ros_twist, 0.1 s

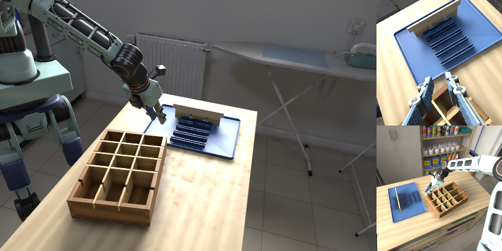R 485 305 154, -14 45 -88, 95 31 0, 28. Base. Camera 1133 -161 699, -59 56 -59, 65 76 7

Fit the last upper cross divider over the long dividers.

twist: {linear: {x: -0.037, y: 0.186, z: 0.002}, angular: {x: -0.28, y: -0.25, z: 1.47}}
gripper: {position: 0.028}
cmd_vel: {linear: {x: 0.000, y: 0.000}, angular: {z: 0.00}}
